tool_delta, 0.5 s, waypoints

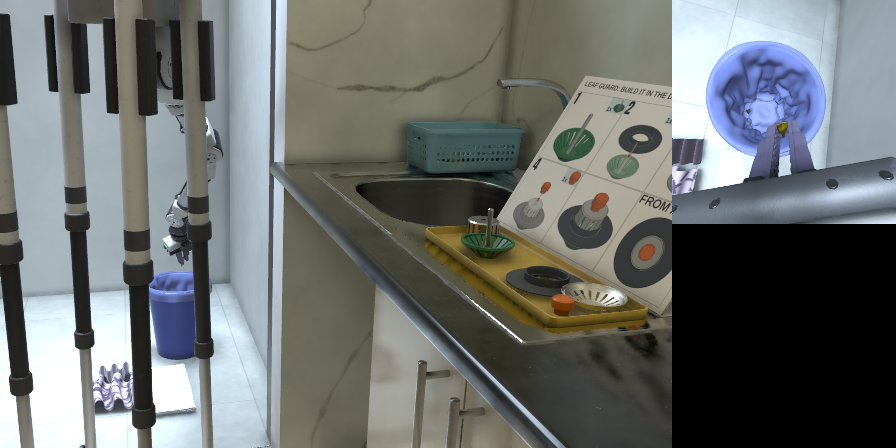R -503 812 2314, -6 85 52, 76 -30 58, 12. Base. Camera 1196, 1 28 96, 100 -4 0

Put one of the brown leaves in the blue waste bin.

R500500499500500500497 B542514521
